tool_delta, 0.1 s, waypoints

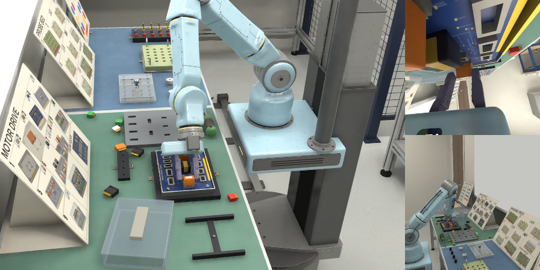R 6 801 1050, 11 75 -66, 99 0 16, 32. Base. Camera 852, 2 54 84, 100 -4 0

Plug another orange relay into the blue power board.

R493497482500499500500 B500500500
